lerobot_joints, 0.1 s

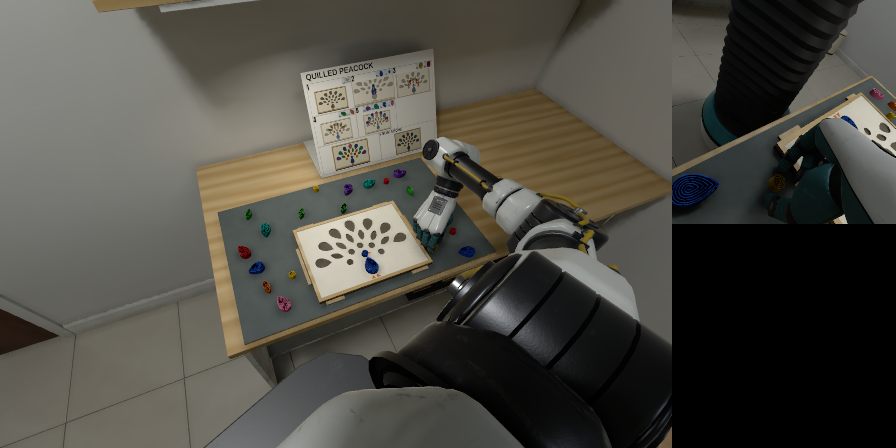R joints 0 58 69 88 -104 -115, 225 -541 27, -17 -3 -99, -18 98 0, 14, tips 15 26 124, 16 67 126, 7 44 74, -9 41 66, -21 39 60. Torso joints 386. Base. Head -40 52. Camera 55 -55 700, 45 -40 -80, -65 -76 1
{"j1.pos": 0.5, "j2.pos": 58.3, "j3.pos": 68.7, "j4.pos": 88.2, "j5.pos": -104.1, "j6.pos": -114.8, "grip.pos": 15, "thumb_x.pos": 15.1, "thumb_y.pos": 26.1, "thumb_z.pos": 124.3, "index_x.pos": 15.6, "index_y.pos": 67.0, "index_z.pos": 125.6, "middle_x.pos": 6.6, "middle_y.pos": 44.0, "middle_z.pos": 74.3, "ring_x.pos": -9.5, "ring_y.pos": 40.7, "ring_z.pos": 65.8, "little_x.pos": -20.9, "little_y.pos": 39.5, "little_z.pos": 59.6, "t1.pos": 385.9, "forward.pos": 0.0, "left.pos": 0.0, "turn_left.pos": 0.0, "pan.pos": -40.4, "tilt.pos": 52.1}

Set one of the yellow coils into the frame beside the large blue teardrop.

{"j1.pos": 0.4, "j2.pos": 58.3, "j3.pos": 68.8, "j4.pos": 88.2, "j5.pos": -104.0, "j6.pos": -114.8, "grip.pos": 14, "thumb_x.pos": 15.2, "thumb_y.pos": 28.6, "thumb_z.pos": 124.3, "index_x.pos": 15.5, "index_y.pos": 64.1, "index_z.pos": 125.7, "middle_x.pos": 6.6, "middle_y.pos": 43.4, "middle_z.pos": 73.7, "ring_x.pos": -9.5, "ring_y.pos": 40.7, "ring_z.pos": 65.4, "little_x.pos": -20.7, "little_y.pos": 39.5, "little_z.pos": 59.7, "t1.pos": 385.9, "forward.pos": 0.0, "left.pos": 0.0, "turn_left.pos": 0.0, "pan.pos": -40.4, "tilt.pos": 52.1}
